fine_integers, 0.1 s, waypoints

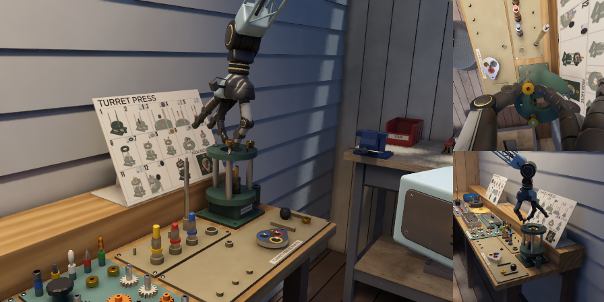R 864 58 260, -2 13 -99, 97 24 1, 22, tips 0 -24 177, 30 126 155, 0 21 178, -30 126 155. Camera -99 604 488, 85 -47 -24, -48 -88 2
86434,5751,25983,-18708,-23984,-1393,2207,0,-2431,17703,3034,12626,15523,0,2106,17847,-3034,12626,15519

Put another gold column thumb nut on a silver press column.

86448,5804,25672,-18852,-24018,-1363,756,0,-1941,17558,3034,12663,15499,0,1301,17566,-3034,12541,15604
